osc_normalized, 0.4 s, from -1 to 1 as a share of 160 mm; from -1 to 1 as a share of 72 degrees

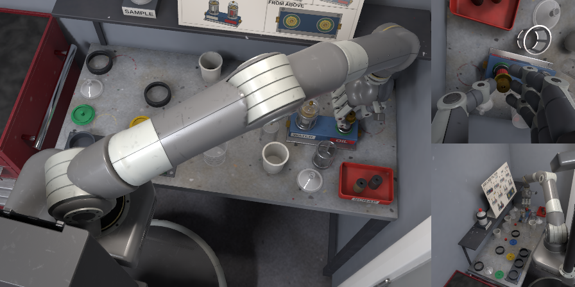R 504 -517 128, -1 5 -100, -29 96 6, 22, tips 0 -23 177, 30 17 178, 0 22 180, -30 17 178. Base. Camera -183 -330 1199, 43 12 -90, 24 -97 -1

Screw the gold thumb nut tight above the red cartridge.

[0.000, -0.007, 0.000, 0.000, 0.000, 0.000, 0.93, 0.000, 0.104, -0.026, 0.000, -0.024, -0.014, 0.000, -0.001, -0.013, 0.000, -0.018, -0.014, 0.000, 0.000, 0.000]
